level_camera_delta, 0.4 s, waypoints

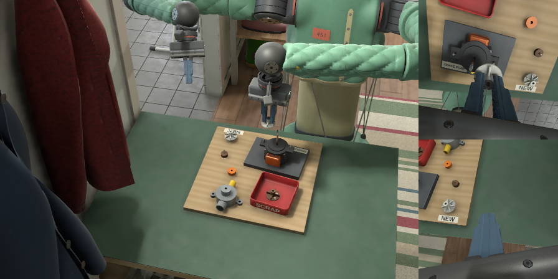R -115 1049 1380, 1 74 -67, -100 0 -2, 0. L 125 1042 1174, 0 100 -1, -93 0 37, 13. Base. Camera 2052, -3 69 72, 100 5 0

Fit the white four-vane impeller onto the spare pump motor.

R500501500 L528515495500500500495 B500500500
